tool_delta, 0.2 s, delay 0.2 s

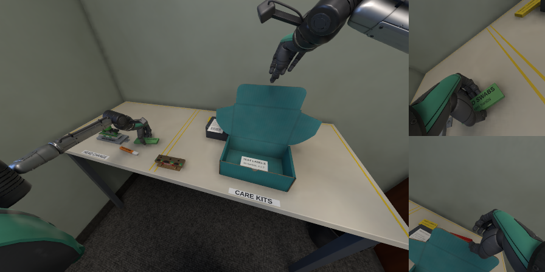R 212 120 455, -6 92 38, 32 -34 89, 26, tips 15 26 124, 21 67 126, 4 68 125, -13 68 122, -28 70 109. L -328 448 564, 1 100 2, -13 2 -99, 35, tips 15 -16 124, 21 -66 125, 4 -66 125, -13 -65 122, -28 -63 110. Base. Head 19 30. Camera 1288, -3 62 79, 100 5 0

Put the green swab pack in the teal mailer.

R500500500t500500500m500499500r500500500l500500500 L595518458501500506485t501484498i499508498m500504499r500503500l500500500 B500500500
